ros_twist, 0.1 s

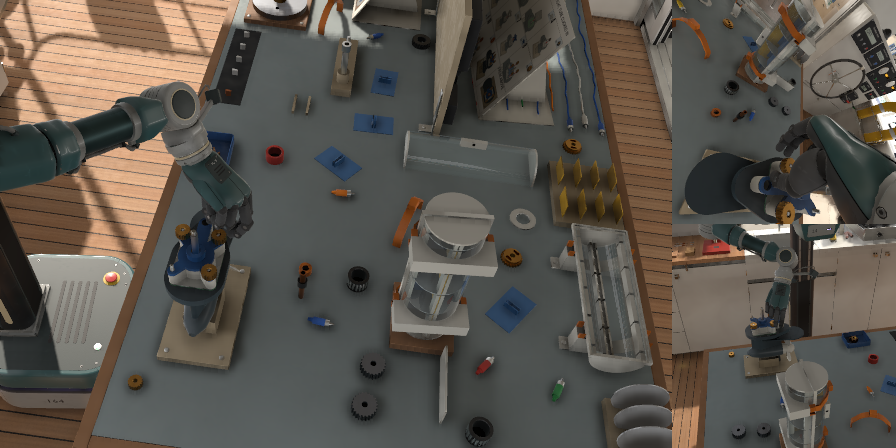R 509 -312 236, -11 -12 -99, 89 -45 -4, 27, tips 15 25 125, 24 67 126, 6 67 125, -10 40 66, -21 39 59. Camera 596 -1042 1163, 9 62 -78, 100 -3 9

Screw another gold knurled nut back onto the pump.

twist: {linear: {x: -0.096, y: -0.175, z: -0.007}, angular: {x: 0.11, y: -0.09, z: 0.03}}
gripper: {position: 0.025}
thumb: {thumb_x: -0.011, thumb_y: 0.002, thumb_z: 0.006}
index: {index_x: 0.000, index_y: 0.000, index_z: 0.000}
middle: {middle_x: 0.000, middle_y: 0.000, middle_z: 0.000}
ring: {ring_x: 0.000, ring_y: 0.000, ring_z: 0.000}
little: {little_x: 0.000, little_y: 0.000, little_z: 0.000}
